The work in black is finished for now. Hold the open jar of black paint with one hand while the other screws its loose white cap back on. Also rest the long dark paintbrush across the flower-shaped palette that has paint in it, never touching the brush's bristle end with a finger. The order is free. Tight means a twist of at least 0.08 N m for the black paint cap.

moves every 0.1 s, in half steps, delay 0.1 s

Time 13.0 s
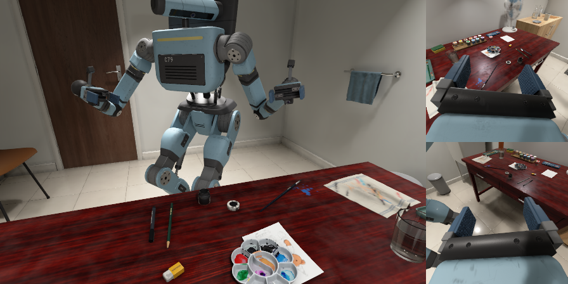C521 R392538488585519451454480413094e345572601 L566531453462507408410518539094e575575583

hold
R500504500 L500504500
R500514500e500514500 L500516500e500514500
R500530500e500532500 L500530500e501532498
R500542500e500542500 L500542500e500542500
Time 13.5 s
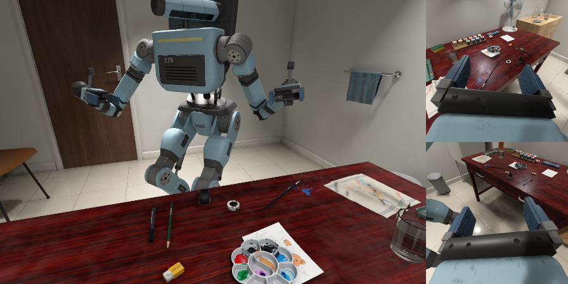C521 R392541488585519451454480413094e345574601 L566533453462507408410519539094e575576584

R500550500e502544504 L500550500e496542502
R500550500e502542504 L500548500e496542502
R500542500e500540500 L500542500e500540500
R500542500e500540500 L500542500e500540500
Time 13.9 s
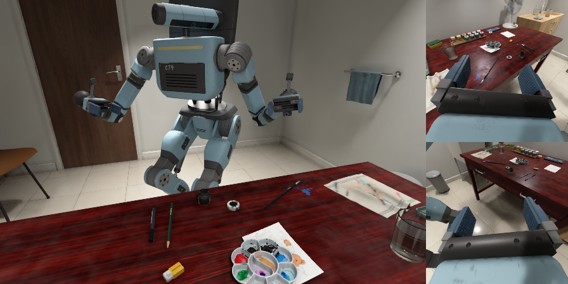C521 R392551488585519451454480413094e345583601 L566544453462507408410518539094e574585584

R500540500e500540500 L500542500e500540500
R500538500e500540500 L500538500e501540498
R500538500e500540500 L500538500e501540498
R500540500e500540500 L500540500e500540500
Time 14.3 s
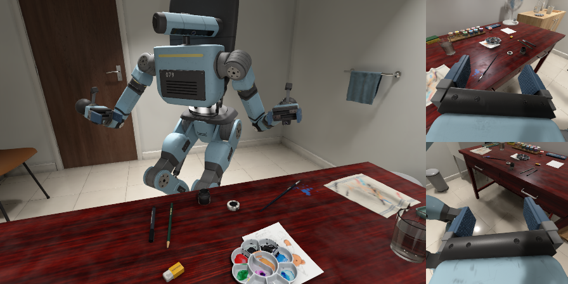C521 R392560488585519451454480413094e345592601 L566553453462507408410518539094e574594584

R500540500e500540500 L500540500e500540500
R500536500e498538499 L500534500e504540498
R500526500e496536495 L500524500e509538494
L500512500e506522495
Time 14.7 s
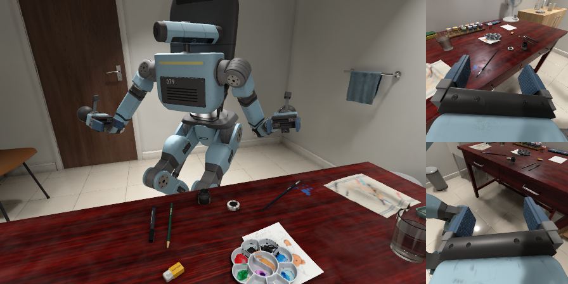C521 R392569488585519451454480413094e345601601 L566561453462507408410518539094e574603584

hold
L500500500
hold
hold
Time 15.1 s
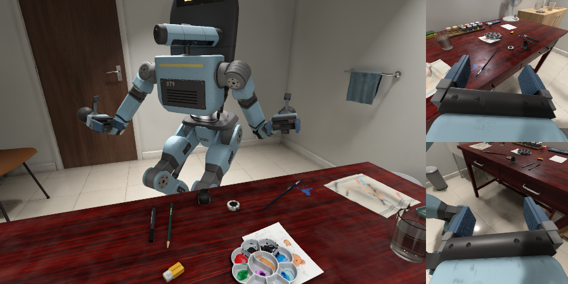C521 R392569488585519451454480413094e345603601 L566561453462507408410519539094e575606583

L498504489504502498497
L497508473512504494486
L495516452523508492500
L493522431533514489480
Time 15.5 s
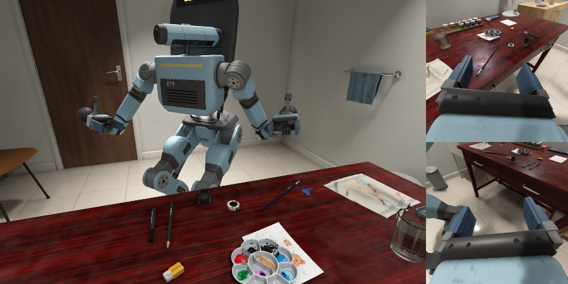C521 R392569488585519451454480413094e345603601 L566563449460514409411518542080e579605580

L491528410542518483500
L489530396548520478492
L489530393551520478500
L491530397552520479500
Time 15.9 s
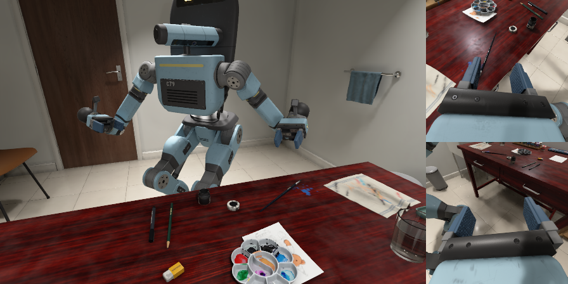C521 R392569488585519451454480413094e345603601 L564569428453547426420513559058e603597553

L491526410546518481500
L494522424536514484500
L496514448525510489500
L500508470515506493497
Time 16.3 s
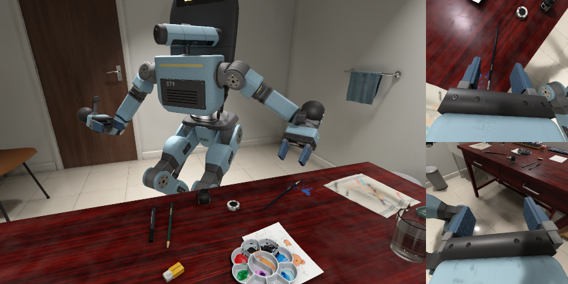C521 R392569488585519451454480413094e345603601 L562574409453574451429502571058e618577521

L499504487507504498497
hold
hold
hold
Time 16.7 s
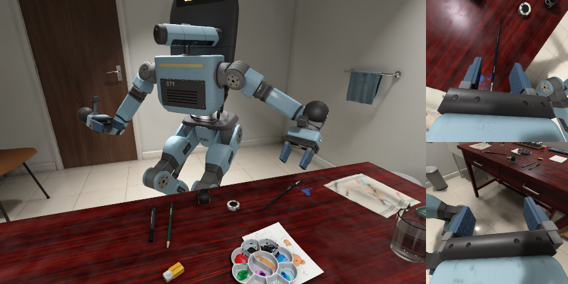C521 R392569488585519451454480413094e345603601 L562575407453577456431500573055e620571515

hold
L495510496500500500494
L490524493500500500478
L482542487
L477556481500500500493
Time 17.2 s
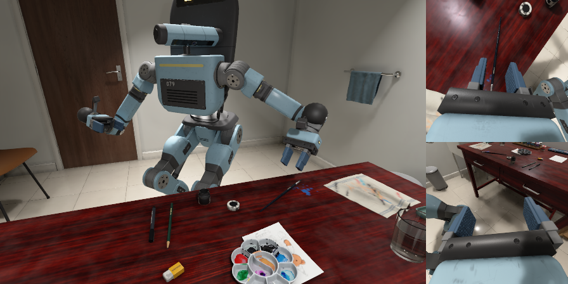C521 R392569488585519451454480413094e345603601 L561578406453577456431500573033e619572514

L475562480
L479560482
L484550488
L489538492
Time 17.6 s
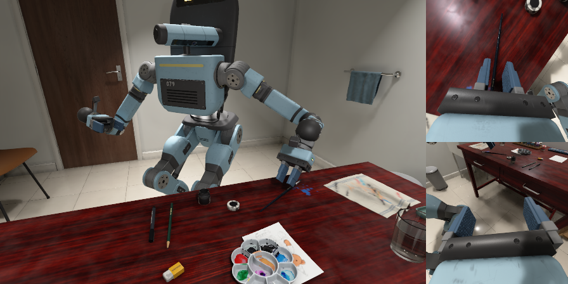C521 R392569488585519451454480413094e345603601 L556590402453577456431500573026e617573512

L494524495
L498512499
L500506500
L500502500
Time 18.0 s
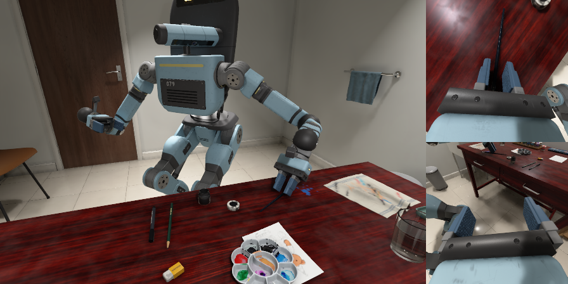C521 R392569488585519451454480413094e345603601 L554596400453577456431500573026e616575511

hold
L500500500500500500474
hold
hold
hold
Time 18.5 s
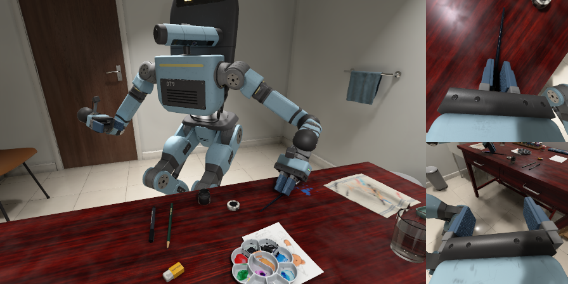C521 R392569488585519451454480413094e345603601 L554597400453577456431500573016e616575511

hold
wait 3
L500492500
L498480499
L498466496
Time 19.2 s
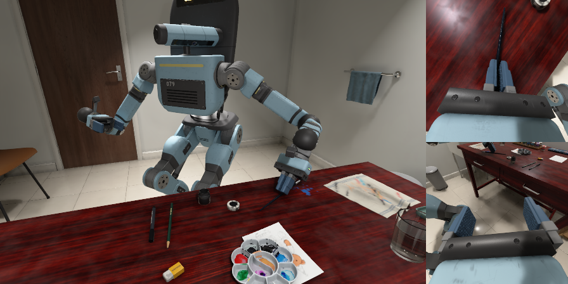C521 R392569488585519451454480413094e345603601 L554595400453577456431500573006e616575511

L495454489
L489452475500502500500
L480458456501504498500
L471472434501506498500
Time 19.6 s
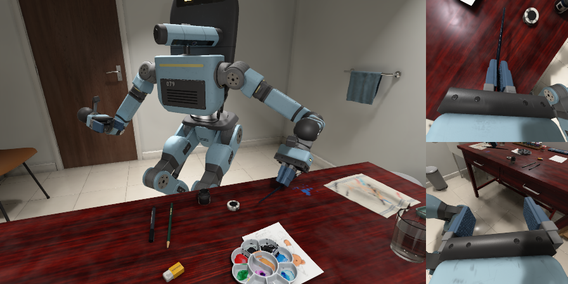C521 R392569488585519451454480413094e345603601 L552586396453577457432500573006e617571506

L464484420501506498500
L462494416501506498500
L464498417
L462500416501504498500
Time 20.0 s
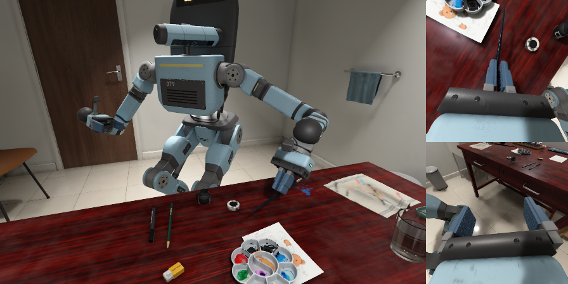C521 R392569488585519451454480413094e345603601 L545583379452578460435500576006e612563488

L459500413500506497500
L455502408500508497500
L455502405501508498500
L453500404502506497500
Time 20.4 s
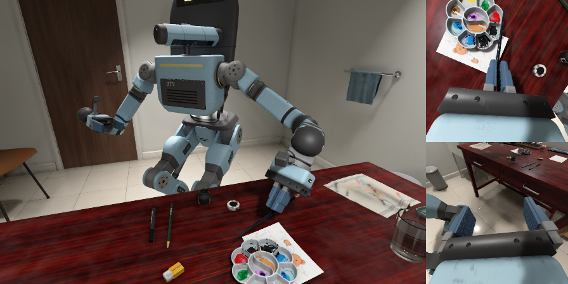C521 R392569488585519451454480413094e345603601 L536583359452579463439500580006e595566471

L453500404501506496500
L455500413500506497500
L463500426501506498500
L471500444
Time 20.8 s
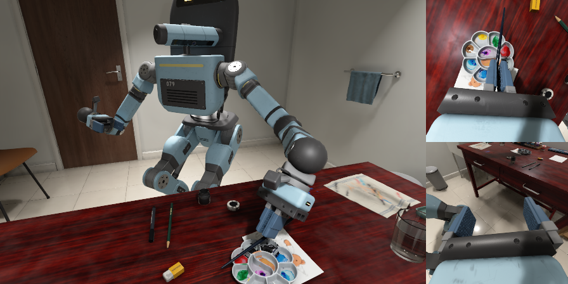C521 R392569488585519451454480413094e345603601 L527583339451581467443499582006e572561453

L479502465498502499500
L489504482498502499500
L495502494
hold
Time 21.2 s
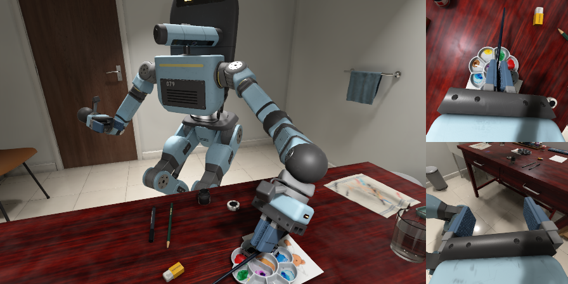C521 R392569488585519451454480413094e345603601 L523583333451581468445500583006e560555446

hold
hold
L500508500
L499516502
L499528502
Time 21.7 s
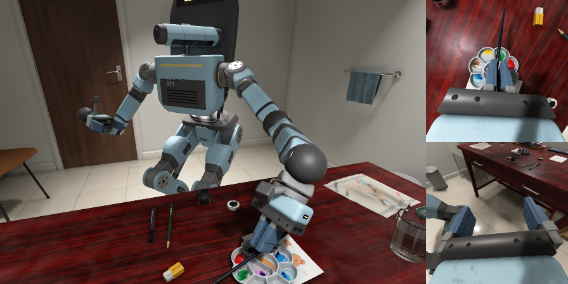C521 R392569488585519451454480413094e345603601 L523583333451581468445500583006e559555446

L500536503
L500534503
L499528502
L499518502
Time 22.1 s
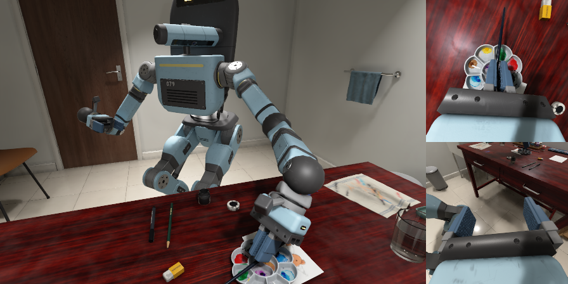C521 R392569488585519451454480413094e345603601 L523590333451581468445500583006e559558447

L499510502500500500522
hold
L500500500
hold
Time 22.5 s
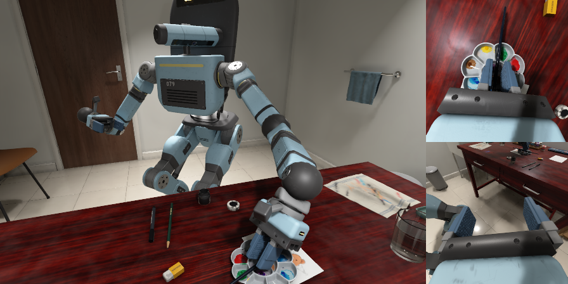C521 R392569488585519451454480413094e345603601 L523593333451581468445500583028e559559448

hold
hold
L502490501
L503478502
L504464508
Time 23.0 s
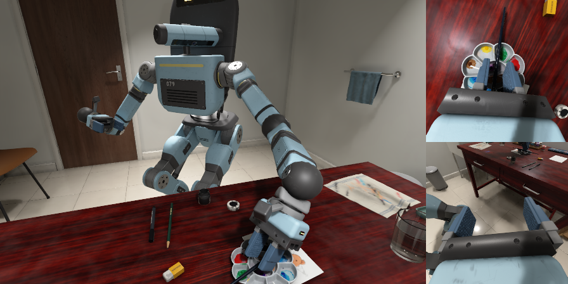C521 R392569488585519451454480413094e345603601 L523592333451581468445500583028e559558448

L503454517500496500506
L494454535500490500500
L483460554500486500515
L472476576500482500500e565538547
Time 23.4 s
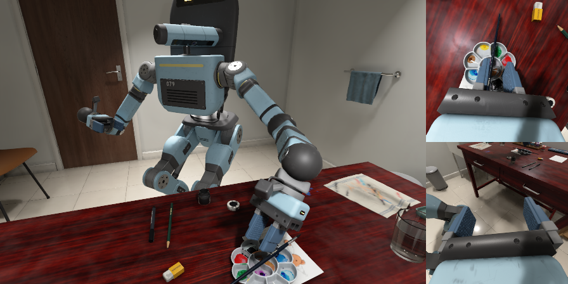C521 R392569488585519451454480413094e345603601 L523583338453581466442500581034e567559450

L461490595500478500510
L455500603502474501500
L452504606502472501508
L451504608500472500500
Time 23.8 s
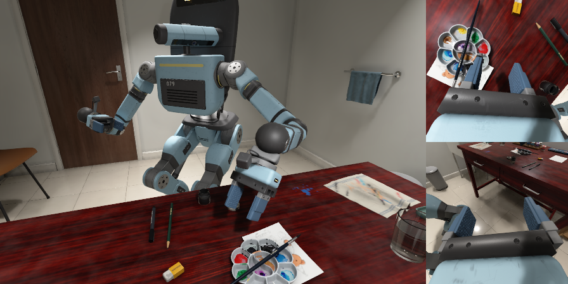C521 R392569488585519451454480413094e345603601 L515579357459581458429500570053e581566461

L451504608500472500503e533522536
L452506606502472501500e519524531
L452506604502474501500e511524525
L459504591500476500500e501522518
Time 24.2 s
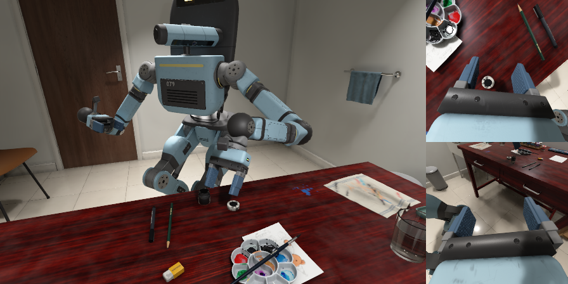C521 R392569488585519451454480413094e345603601 L505580381469581450415501553064e589571470

L467504575500480500500
L477502552502486501500
L485502531502492501500
L493502512
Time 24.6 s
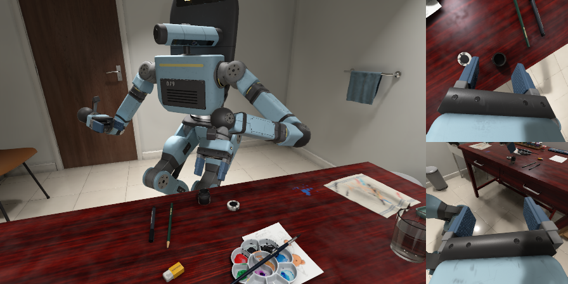C521 R392569488585519451454480413094e345603601 L498580397476581446409500541064e589575473

hold
L500500500
L500500500
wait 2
L498508493500500500496
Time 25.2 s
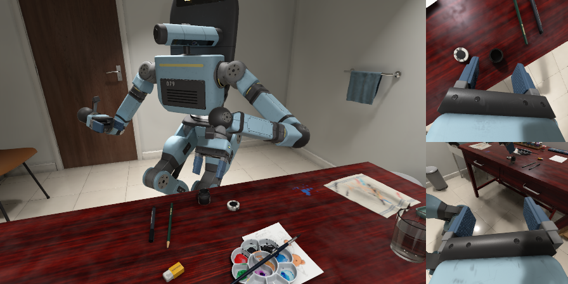C521 R392569488585519451454480413094e345603601 L497581399477581446408500539064e589575473

L495518484500500500493
L490530473
L488538466
L488540469
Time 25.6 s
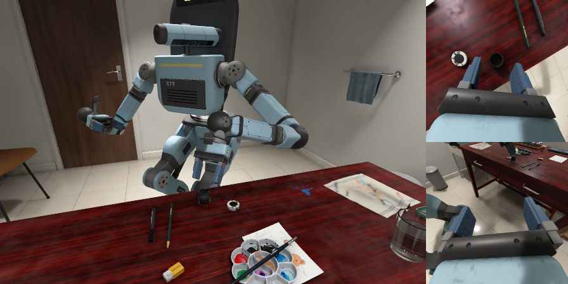C521 R392569488585519451454480413094e345603601 L496585396477581446408500539057e587577472

L489538477
L495526486
L498516493
hold
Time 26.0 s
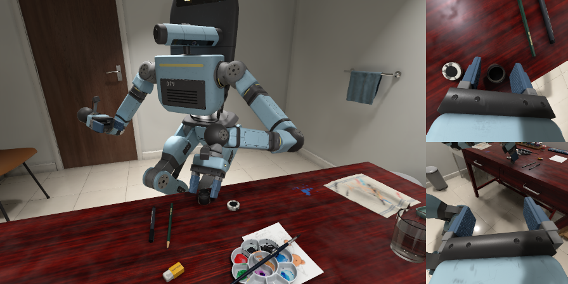C521 R392569488585519451454480413094e345603601 L493592391477581446408500539057e583580472

hold
L500500500500500500493
hold
hold
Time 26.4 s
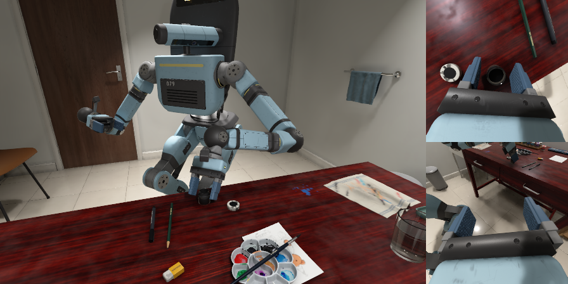C521 R392569488585519451454480413094e345603601 L493593390477581446408500539057e583580472

L500500500500500500493
hold
L500500500500500500493
hold
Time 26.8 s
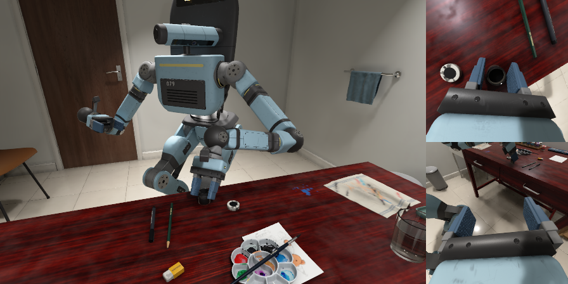C521 R392569488585519451454480413094e345603601 L493593390477581446408500539043e583580472

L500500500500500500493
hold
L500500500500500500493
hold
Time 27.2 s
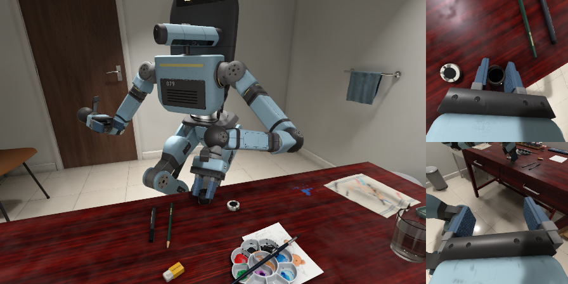C521 R392569488585519451454480413094e345603601 L493593390477581446408500539031e583580472

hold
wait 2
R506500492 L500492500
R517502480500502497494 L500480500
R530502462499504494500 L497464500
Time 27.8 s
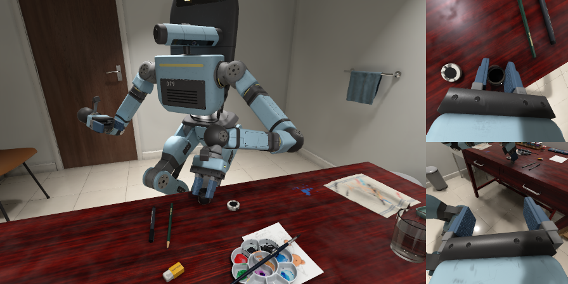C521 R392569487585519451454480413094e345603600 L493593390477581446408500539031e583580472

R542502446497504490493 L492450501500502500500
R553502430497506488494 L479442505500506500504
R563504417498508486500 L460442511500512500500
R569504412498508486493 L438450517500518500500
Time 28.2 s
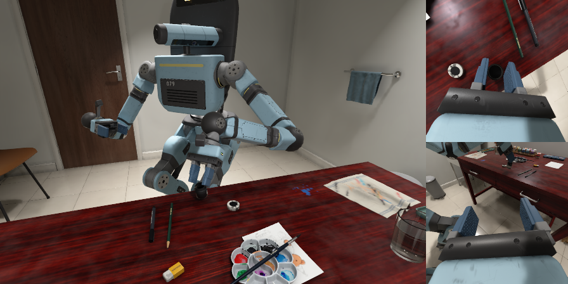C521 R403570473584511447449483416082e352607590 L490581391475581447409500542032e581577468

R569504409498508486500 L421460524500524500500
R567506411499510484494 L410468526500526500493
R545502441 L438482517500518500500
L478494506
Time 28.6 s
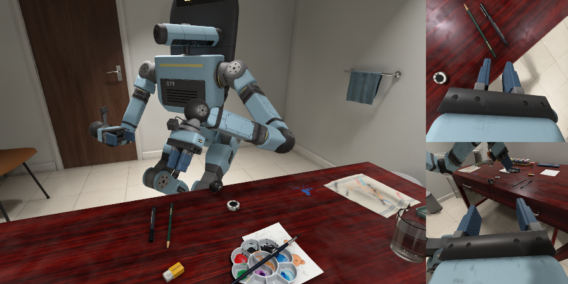C521 R416571456582502443444487418069e367609574 L474573396468581451417500555025e570576462

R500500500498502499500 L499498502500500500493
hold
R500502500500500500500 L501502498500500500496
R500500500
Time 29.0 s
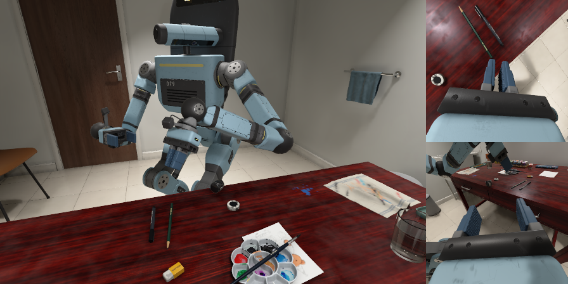C521 R418571453581500442442488419069e369609572 L472572396467581452418500557004e568576461

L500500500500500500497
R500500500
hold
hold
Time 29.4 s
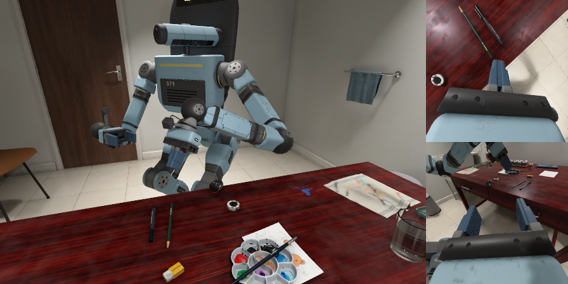C521 R418571453581501442442488419069e369609572 L472572396467581452418501558000e568576461

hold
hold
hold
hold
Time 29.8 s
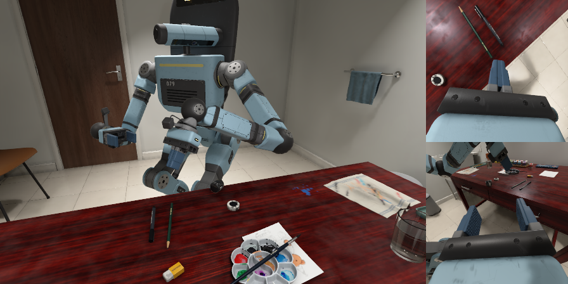C521 R418571453581501442442488419069e369609572 L472572396467581452418500558000e568576461

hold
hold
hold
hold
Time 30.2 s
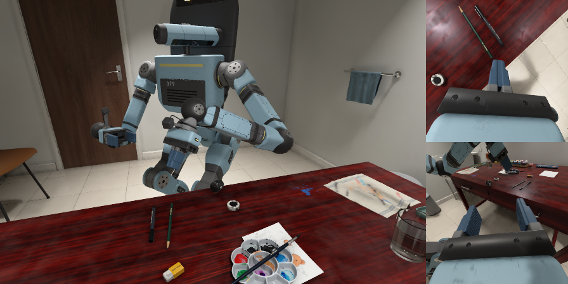C521 R418571453581500442442488419069e369609572 L472572396467581452418500558000e568576461

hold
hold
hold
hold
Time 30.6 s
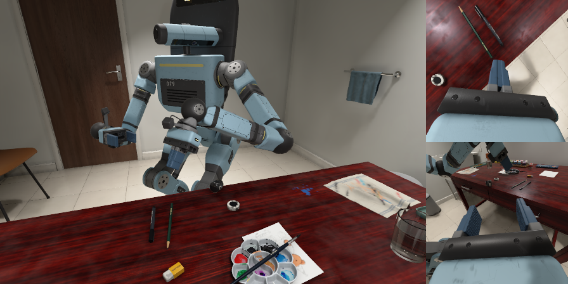C521 R418571453581501442442488419069e369609572 L472572396467581452418500558000e568576461

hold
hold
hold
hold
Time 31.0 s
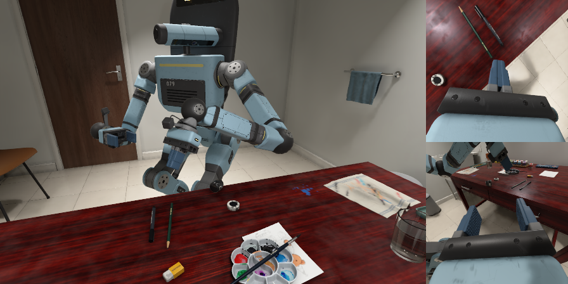C521 R418571453581501442442488419069e369609572 L472572396467581452418500558000e568576461

L502500501501506498508
L505502504501514498521
L510504507501526496500
L513506512503540492531
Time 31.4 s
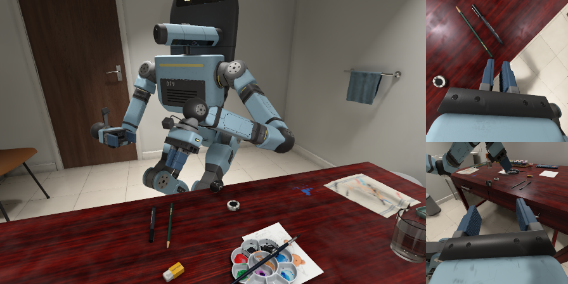C521 R418571453581500442442488419069e369609572 L472573397464582455423501564021e569576461

L519506514505552489500
L521506515507560488519
L523508519507564488500
L525508520507566488505
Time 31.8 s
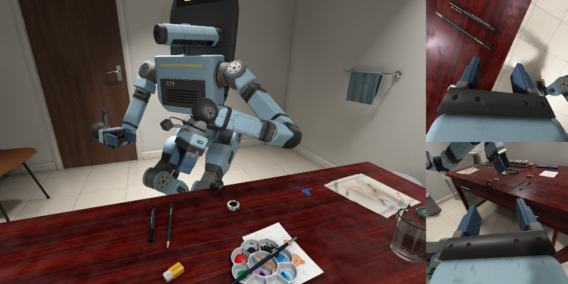C521 R418571453581500442442488419069e369609572 L476574400457587475455503589061e575571461

L526508519505566486500e508486496
L525508516503564485500
L525508516500564483500
L528508516494564481500
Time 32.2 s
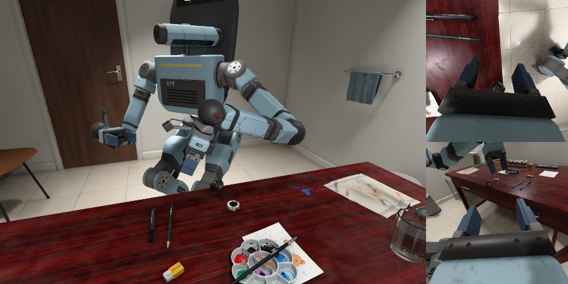C521 R418571453581501442442488419069e369609572 L482576404460592499504503600066e578567460

L529508514491562479500
L529508511488560476500
L529508511486560478500
L529506511486560478500
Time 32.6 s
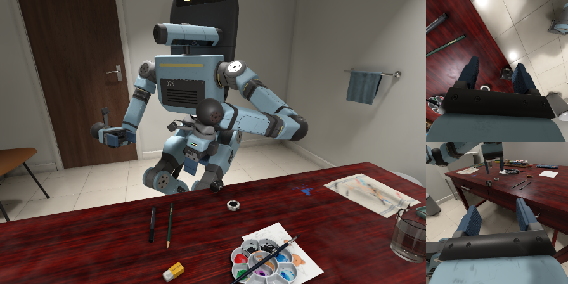C521 R418571453581500442442488419069e369609572 L489578407478597507550506587066e579562457

L529506511484560478500
L527506510483560480500
L526508509480560483500
L525506506477560488500
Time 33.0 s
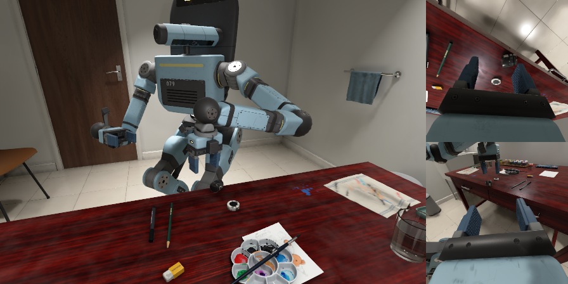C521 R418571453581500442442488419069e369609572 L495579410495600500584504554066e582557457

L524506505473560493500
L524506505470558498500
L521506505468558499500
L520504507467558501500
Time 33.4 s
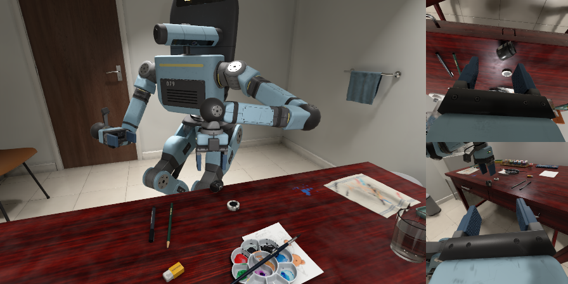C521 R418571453581500442442488419069e369609572 L500580411496598483599506516066e591552460

L520504507469558502500
L520504507470556500500
L516502505473550500500
L514502505477542501500
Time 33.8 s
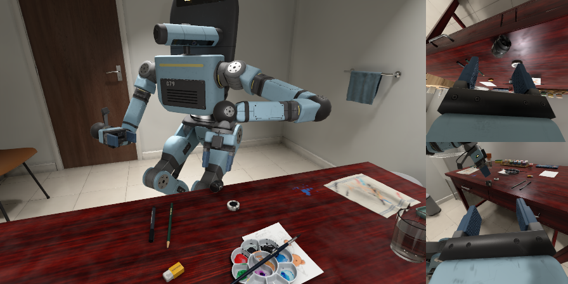C521 R418571453581500442442488419069e369609572 L504582412482591462594504466066e603545468

L509502504484530501500
L505502504492518501500
hold
hold
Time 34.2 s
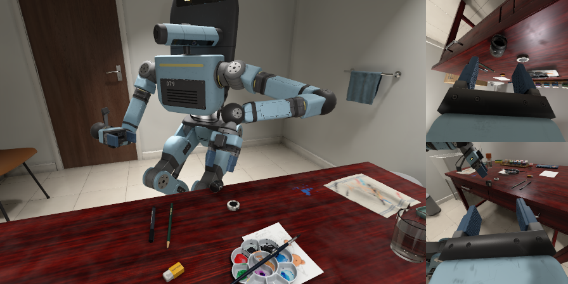C521 R418571453581500442442488419069e369609572 L506582413473586457585500447066e610540473

L500500500500500500500
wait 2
L500510500500500500497
L500524500
L500540500
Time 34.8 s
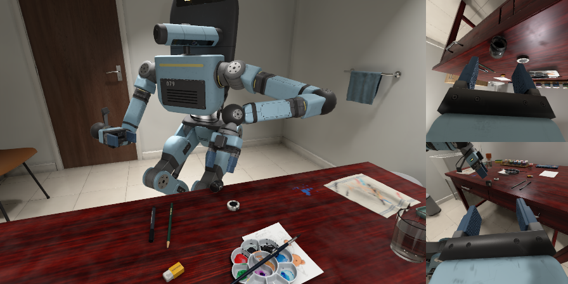C521 R418571453581500442442488419069e369609572 L506583413473586457585500447066e610540474

L500550500500500500497
L500548500
L500542500
L500528500
